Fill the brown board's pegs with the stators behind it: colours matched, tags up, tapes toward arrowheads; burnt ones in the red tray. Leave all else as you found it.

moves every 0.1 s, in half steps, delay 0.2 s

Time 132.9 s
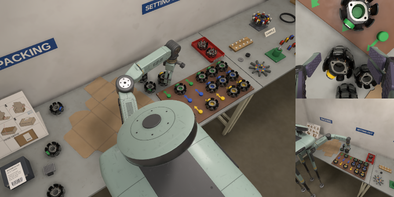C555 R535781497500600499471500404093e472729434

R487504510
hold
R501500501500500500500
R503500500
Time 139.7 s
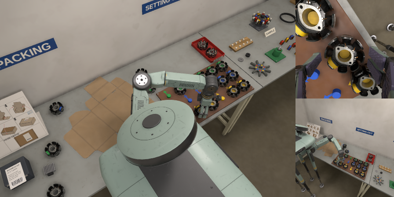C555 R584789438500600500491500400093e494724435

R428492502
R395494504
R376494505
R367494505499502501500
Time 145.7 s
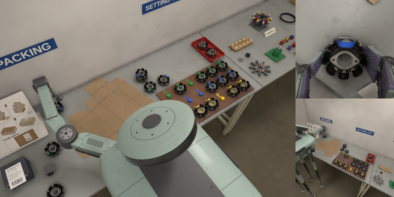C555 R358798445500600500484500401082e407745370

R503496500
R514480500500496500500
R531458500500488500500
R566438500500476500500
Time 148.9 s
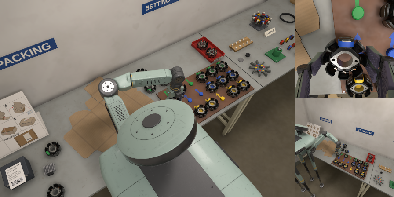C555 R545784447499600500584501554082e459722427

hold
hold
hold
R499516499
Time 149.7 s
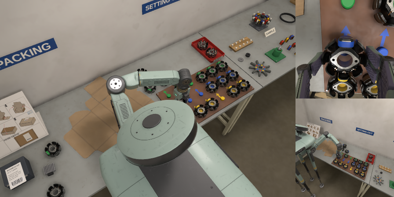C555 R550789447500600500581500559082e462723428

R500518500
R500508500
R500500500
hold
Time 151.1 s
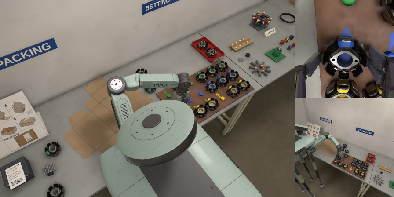C555 R550795447500600500581500559093e462726429

R500458500
R490468496500498500500
R473484490500496500500
R446492481500492500500
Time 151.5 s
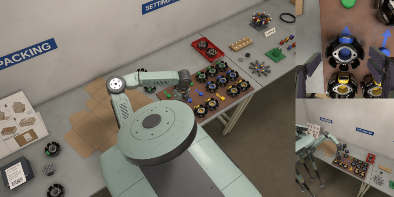C555 R550787447500600500581500559093e461722427

R413494469500488500500
R390494458500484500500e399500435
R379492452497482500500
R378494454497482500500
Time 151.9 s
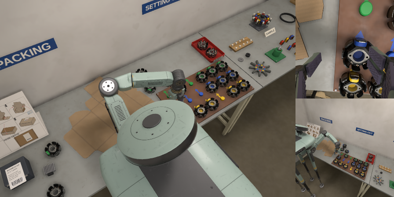C555 R539785443500600501577499564093e451720422

R373494452499482501500
R376494452499482501500e406516384
R376494452499482501500e418522375
R378496454499482501500e429526367
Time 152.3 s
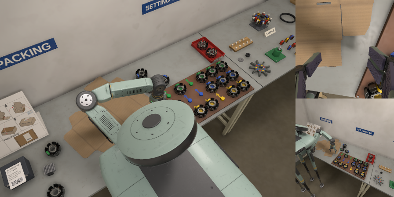C555 R512784433501600501568499573093e427721400

R376496452499482501500e440532358
R375498454499482501500
R375498457499482501500
R373498455499482501500
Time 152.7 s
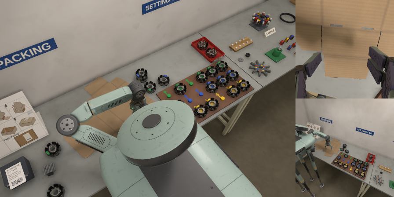C555 R482782421501600501556499583093e408729363

R375500451497482503500
R376502449499482501500e518506361
R378502451499482501500e526500372
R376500452499482501500e531504393
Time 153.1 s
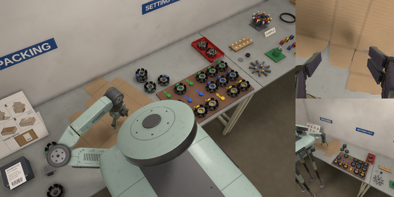C555 R458782412500600501545499589093e407735339

R372502454499480501500e538488406
R373504452499480501500e537488422
R372504451499482501500e529504439
R373506452499482501500e519518457
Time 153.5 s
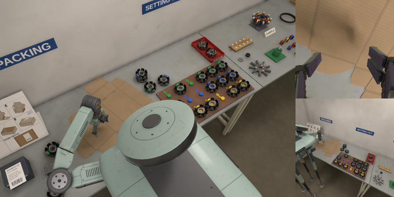C555 R429783400501600500531500595093e416734310

R372508454500482503500
R375508454500482503500
R375506454499482501500
R376512455499482501500
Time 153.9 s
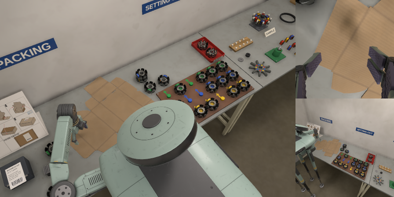C555 R405784391501600500519500598093e419737303

R381520456500482503500
R400524462500486503500
R429522473500490503500
R460518489499494501500
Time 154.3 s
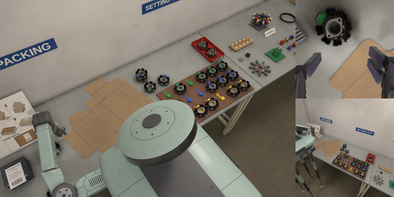C555 R379786381501600500506500600093e419739301

R483510497
hold
hold
hold
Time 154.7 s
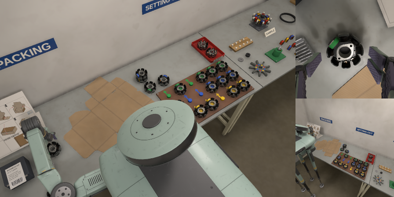C555 R369790377501600500501500600093e418741303

R501518501
R504536501
R503542500
R500534500
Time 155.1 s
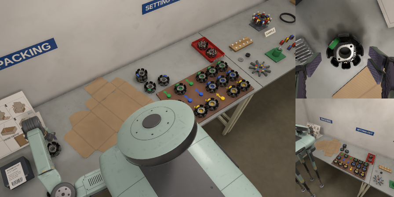C555 R369791377500600500501500600093e418741303

R500520500
hold
hold
hold
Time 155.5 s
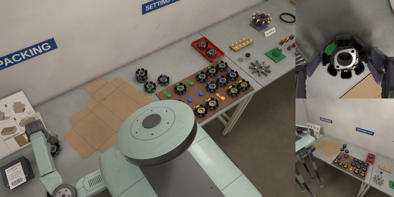C555 R369798377500600500501500600093e418745302

hold
R500500500500500500479
hold
hold
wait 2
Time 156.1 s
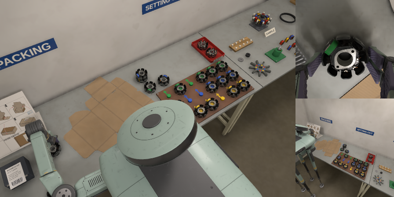C555 R369798377500600500501500600087e418745302

hold
hold
hold
R503490503500502500500
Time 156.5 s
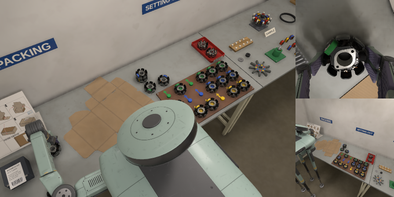C555 R369798377500600500501500600082e418745302

R513472507500504500500
R534448519501510501500
R564430534500520500500e500474506
R591436550500528500500e497474511
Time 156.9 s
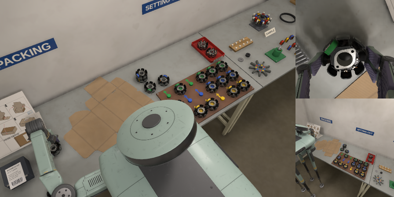C555 R373793379500600500505500600082e419742302

R607458559500534500500e495474517
R614476563500538500500e497454520
R615488562500538497500e495456526
R617494563500536497500
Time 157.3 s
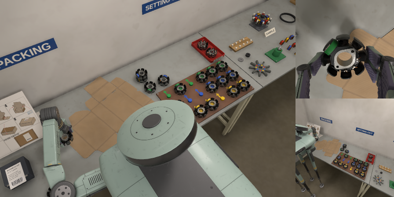C555 R395783391499600500529500596082e418735305

R618496565500536497500
R616494565501536499500
R617496563501538499500
R618496565501538499500
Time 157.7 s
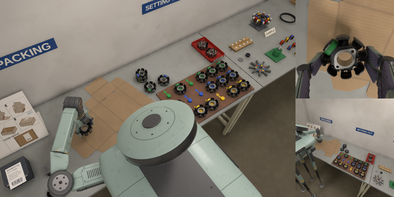C555 R417782403500600499551501586082e416731312

R616496565501536499500
R618496565499538499500e479488613
R618498565499538499500e481504626
R617498566501538499500e491504630
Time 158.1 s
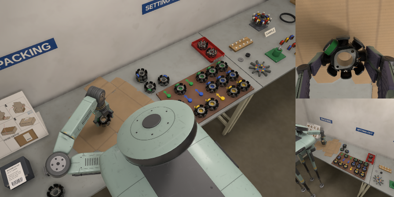C555 R445782418499600499575501566082e409726336

R617498566501538499500e505494633
R618500565501536499500e519488636
R618500565501536499500e532490637
R618500565501538499500
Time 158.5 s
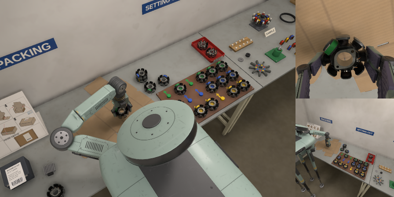C555 R470782432499600499590501543082e410725366

R616500565501538499500
R617500566501538499500
R617500566501536499500
R616502565501536499500
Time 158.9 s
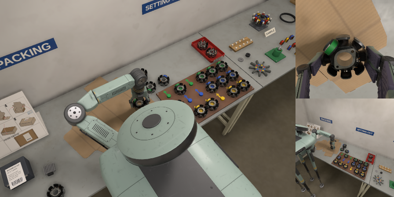C555 R492782444500600499598501519082e418724388

R620504566501538499500
R618504565501538499500e595516595
R610504562503534500500e595520581
R591504552503528500500e581516560
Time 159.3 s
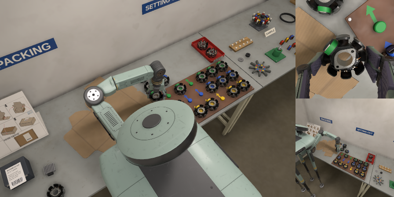C555 R521783460500600499599500488082e442725417

R566504539501520499500e560510539
R536502521501512499500
R511500508
hold
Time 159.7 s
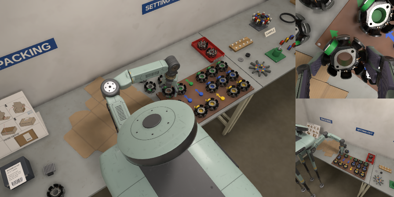C555 R536785468499600499596500472082e456727427

R499498501501500499500
hold
hold
R500516500
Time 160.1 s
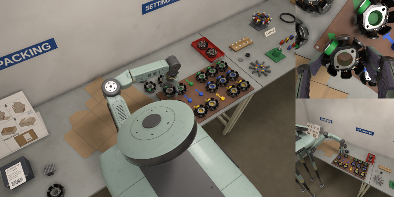C555 R536785468500600500596500471082e456727427

R501536499
R501540499
R499532499
R499522499
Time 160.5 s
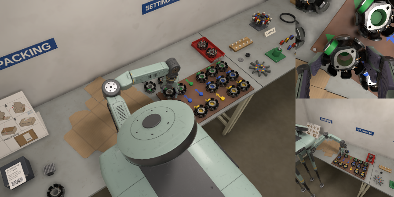C555 R536791468500600500596500472082e455730428

R500518500
R500508500
hold
hold
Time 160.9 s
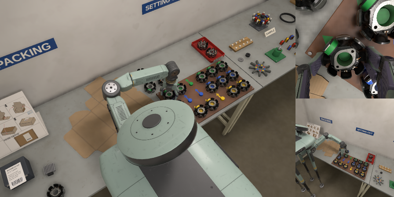C555 R536795468500600500596500472082e455732428

R500500500500500500511
hold
hold
hold
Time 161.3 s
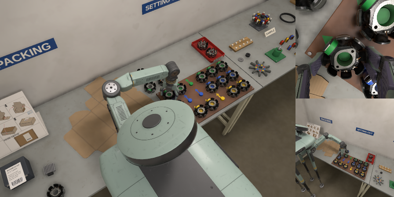C555 R536795468500600500596500472083e455732428

R500498500
R500482500
R500462500
R499444501
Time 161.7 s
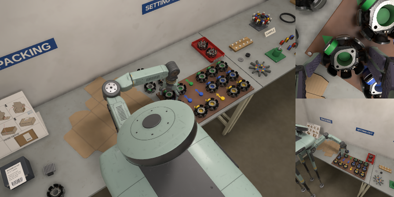C555 R536795468500600500596500472093e455732428

R494438506500494500500
R478450520500478500500
R458466537500458500500
R439484555497438500500
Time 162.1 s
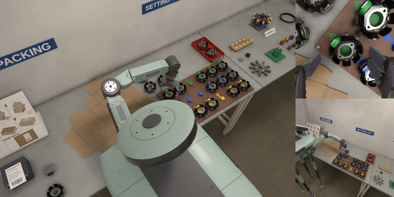C555 R534782470500600501598500479093e455725426

R425490569500422500500
R418494576500416500500
R415498579500414500500
R416502580501414501500
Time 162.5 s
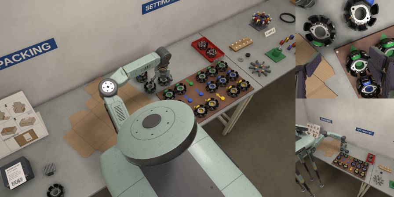C555 R518779484500600500594500533093e452723423

R413504580501412501500
R418508576501416501500
R425510572501422501500
R444512555501440501500
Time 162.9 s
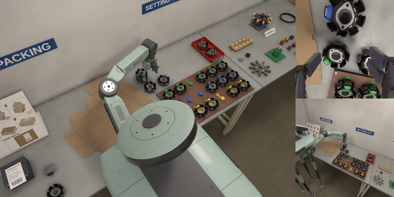C555 R502780499500600499562500578093e452723424

R465510533501462501500
R483506517501482501500
hold
hold
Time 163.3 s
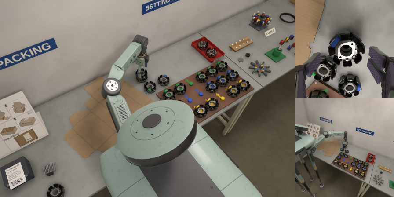C555 R491782509500600499526500597093e456726427

R501500499
R501504499
R503520500
R503536503
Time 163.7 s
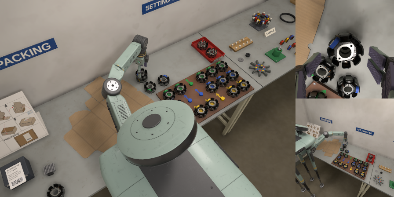C555 R491782509500600500526500596093e456726427

R501540501
R501534501
R500518500
hold
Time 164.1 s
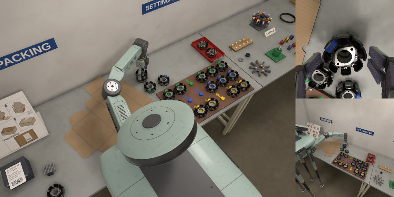C555 R492789510500600500527500596093e455729427

hold
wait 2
R500500500500500500479
hold
hold
